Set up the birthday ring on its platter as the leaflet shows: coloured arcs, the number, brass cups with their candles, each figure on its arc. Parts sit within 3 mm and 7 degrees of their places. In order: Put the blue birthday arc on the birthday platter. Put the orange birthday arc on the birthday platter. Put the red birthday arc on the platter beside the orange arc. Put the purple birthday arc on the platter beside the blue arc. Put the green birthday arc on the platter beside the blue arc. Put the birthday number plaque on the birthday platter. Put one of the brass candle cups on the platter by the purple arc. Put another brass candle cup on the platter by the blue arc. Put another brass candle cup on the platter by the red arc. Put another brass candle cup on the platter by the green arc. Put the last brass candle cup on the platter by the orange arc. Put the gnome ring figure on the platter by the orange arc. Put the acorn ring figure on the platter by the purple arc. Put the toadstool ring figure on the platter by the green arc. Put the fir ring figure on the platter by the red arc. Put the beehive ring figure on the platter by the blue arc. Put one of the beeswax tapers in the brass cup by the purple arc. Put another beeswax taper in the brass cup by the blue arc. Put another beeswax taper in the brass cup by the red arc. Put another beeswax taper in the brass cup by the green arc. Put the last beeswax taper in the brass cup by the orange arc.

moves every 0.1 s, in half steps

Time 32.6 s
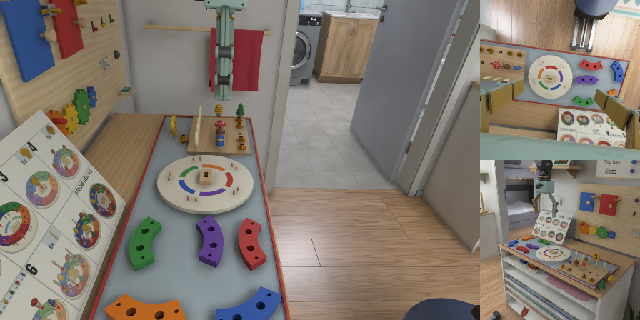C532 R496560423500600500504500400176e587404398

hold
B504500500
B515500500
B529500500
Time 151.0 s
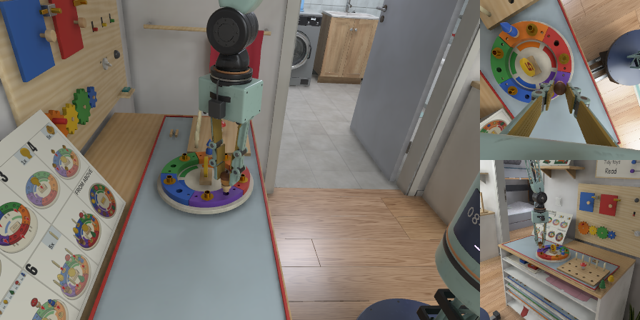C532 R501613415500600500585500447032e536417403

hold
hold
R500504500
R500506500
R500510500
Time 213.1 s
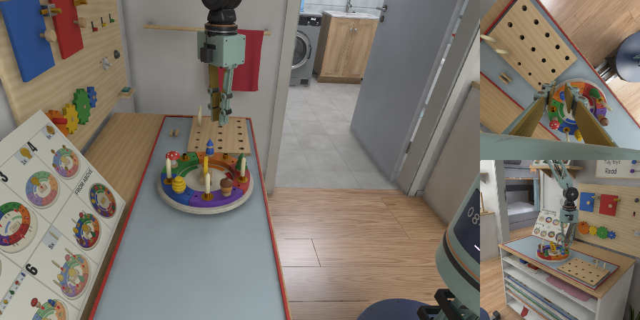C532 R492602479501600498567497426025e549421438

R449500622
R449502620
R449502620
R449504620
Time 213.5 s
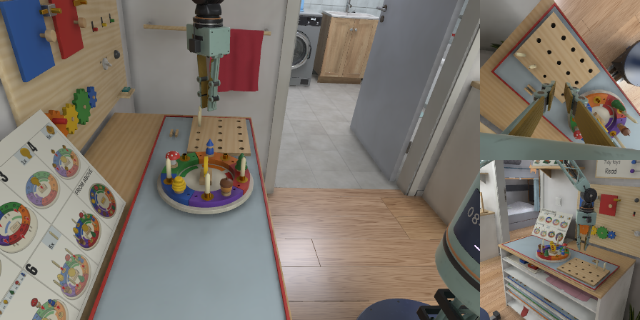C532 R481601504502600497567497426025e547434451

R453504614
R458510601
R465522581
R476534555
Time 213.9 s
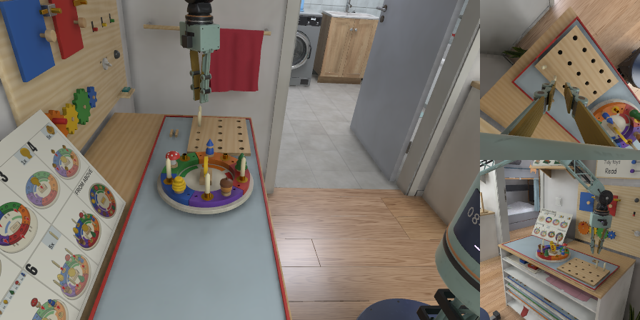C532 R473604524502600497567497426025e545450461

R485542531
R494536512
R497524502
R499510498
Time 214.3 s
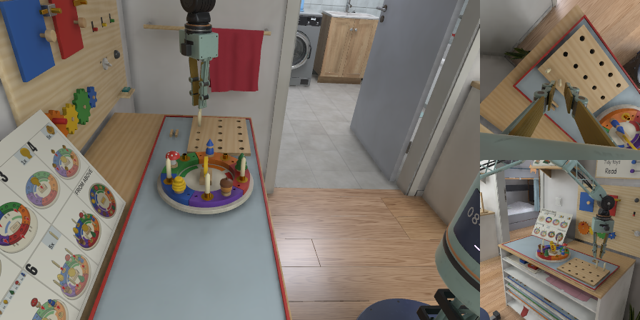C532 R472610526501600499567499426025e543457464

R499506498
hold
hold
hold
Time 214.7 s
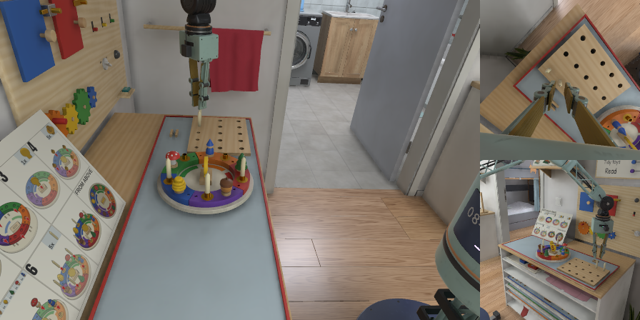C532 R472611526500600500567500426025e543457464

R500508500
R500518500
R500532500
R500542500
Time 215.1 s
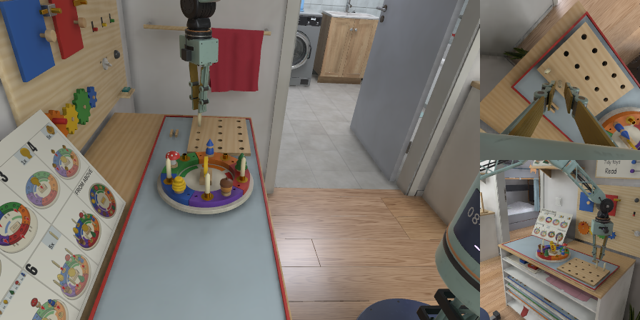C532 R472616526500600500567499426025e543459465

R498548501
R498542501
R500526500
R500516500501500502482
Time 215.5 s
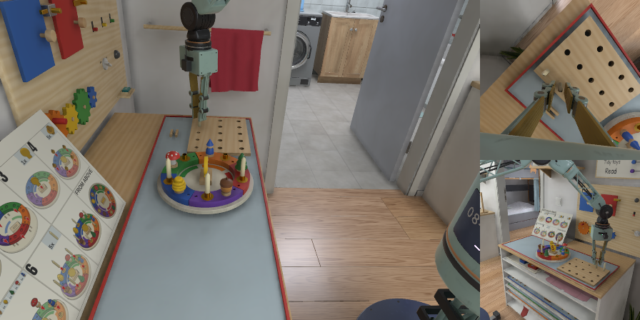C532 R472623526500600499567499426025e541465466

hold
hold
hold
hold
hold
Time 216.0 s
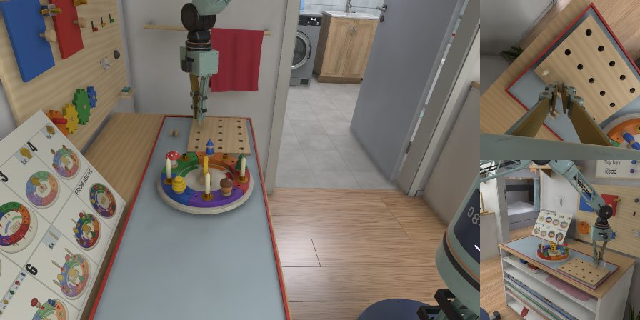C532 R471624526500600500567500426010e541465466

R500500500500500500495
hold
R500498500
R500490500
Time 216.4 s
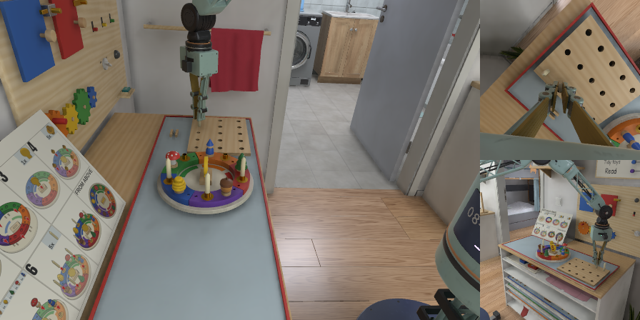C532 R471624526500600500567500426010e541465466

R500478497
R500454490
R500436480
R497430460
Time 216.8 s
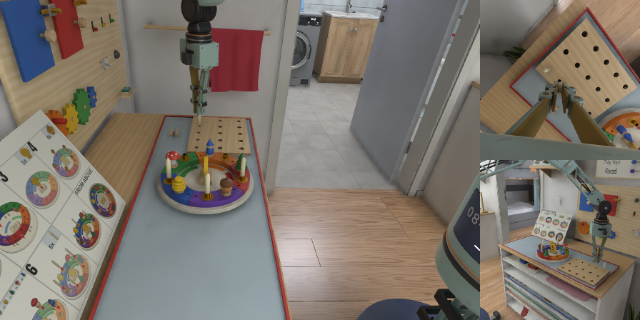C532 R471615524499600500567501426010e543457463

R495440436
R496464411
R495482392
R494496380
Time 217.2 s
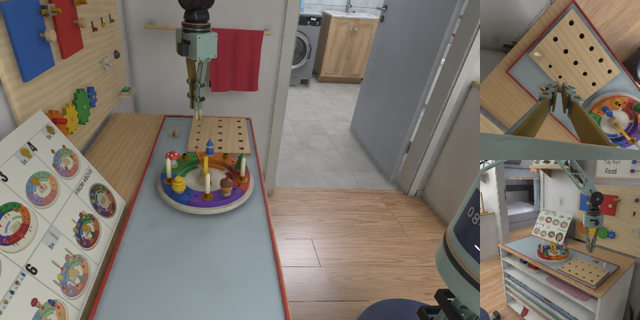C532 R471606507499600501567502426010e542443452

R492498379498500497500
R494500380
R495502379
R495500379
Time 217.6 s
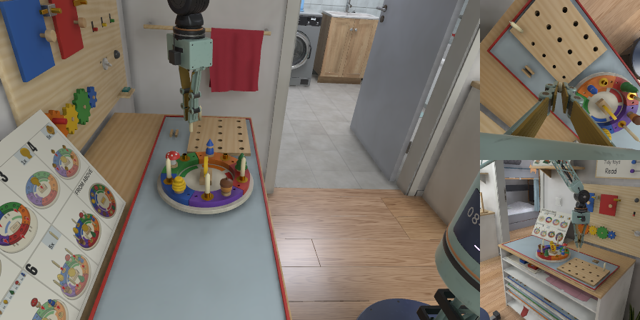C532 R469606481500600502567501426010e538435438

R494500385
R494500400
R495502416
R497506445
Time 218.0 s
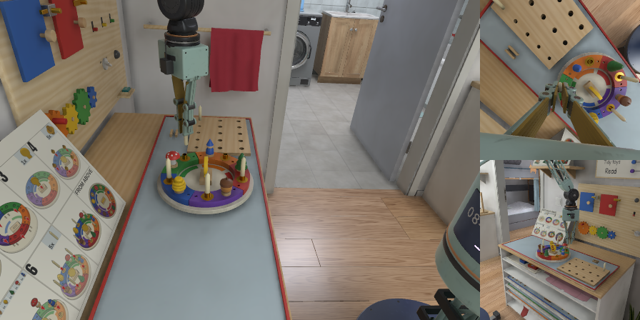C532 R468606460500600502567501426010e535430425

R498510467
R498512487
R500512497
R501508502
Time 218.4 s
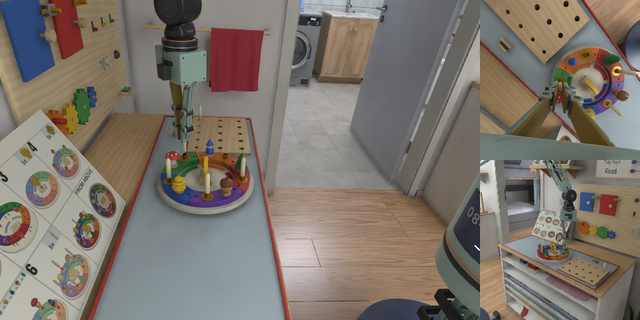C532 R468608455500600500567500426010e533431424

hold
R500502500
hold
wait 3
R500504500
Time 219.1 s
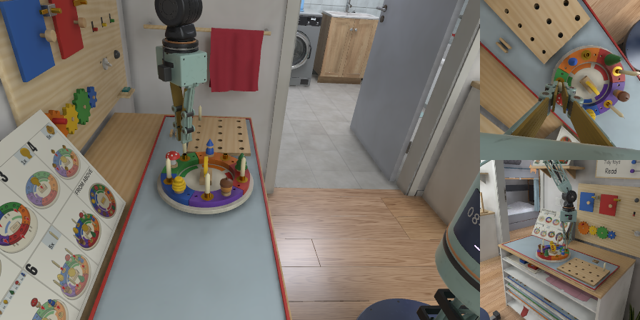C532 R468609455500600500567500426010e533431424

R500506500
R500510500
R500510500501500502500
R500512500
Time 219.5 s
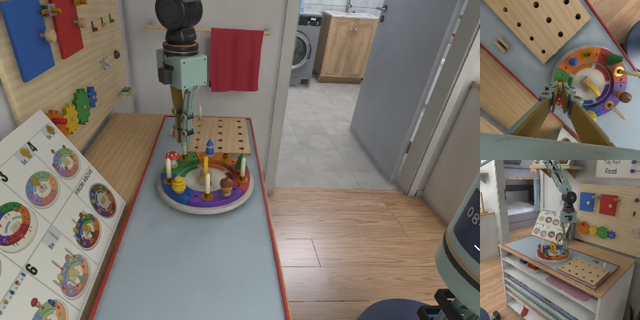C532 R468611455500600500567500426010e532432424

R500510500
R498510501
R500510500
R500510500
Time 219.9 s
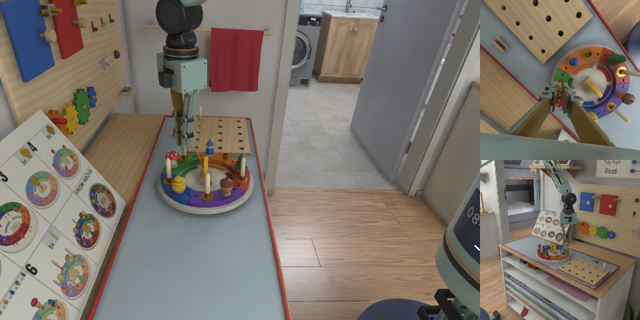C532 R468613455500600500567501426010e532434425

R500510500
hold
hold
hold
hold
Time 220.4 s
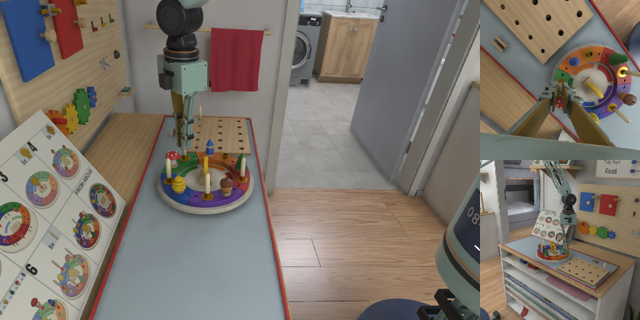C532 R468614455499600501567501426010e531434425

R500500500500500500512
hold
hold
hold
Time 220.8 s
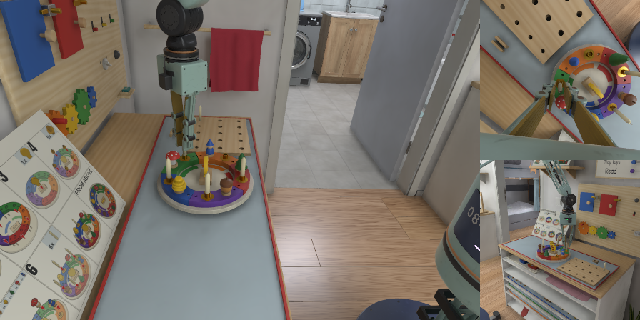C532 R468614455499600501567501426022e531434425

hold
R500498500
R500494500
R500486500
R500474500
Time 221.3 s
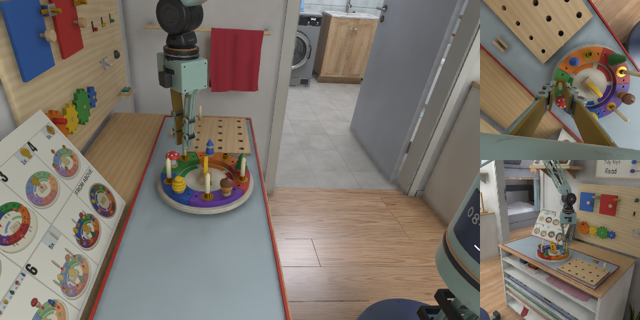C532 R468612455499600501567501426022e532433425

R501454502
R500442503499500498503
R501452512
R502474526
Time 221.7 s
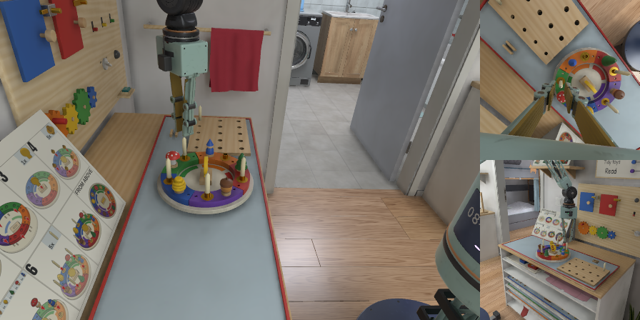C532 R468602457500600501567501426025e536427423

R501490552
R501498576
R504502599
R505502618
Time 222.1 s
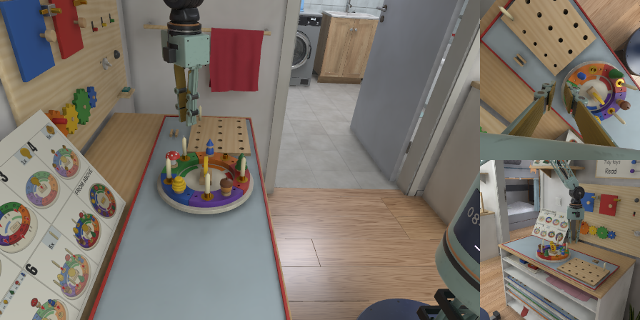C532 R469601474500600500567499426025e538430432

R504500626
R504502626
R505500625
R505502628
